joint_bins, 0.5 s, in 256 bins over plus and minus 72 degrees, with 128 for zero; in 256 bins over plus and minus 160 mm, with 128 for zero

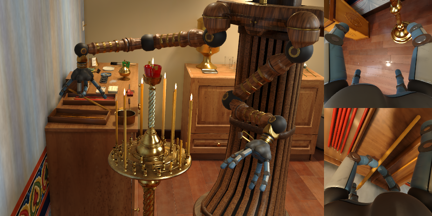R joints 87 78 -87 68 78 -88 -54, 529 -850 87, 1 0 -100, 82 57 1, 5, tips 0 -12 163, 135 0 166, 0 12 163, -135 0 167. L joints -88 48 136 138 12 -85 19, 520 251 -6, 69 -13 -71, -17 -99 2, 195, tips 0 110 179, 110 0 179, 0 -110 179, -110 0 179. Torso joints 362. Camera 1906 985 852, -71 -62 -34, -67 74 4

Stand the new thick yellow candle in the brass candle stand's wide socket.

132 130 130 138 129 124 133 1 128 128 128 128 128 128 128 128 128 128 128 128 128 128 128 128 128 128 128 255 128 128 128 128 128 128 128 128 128 128 128 128 128
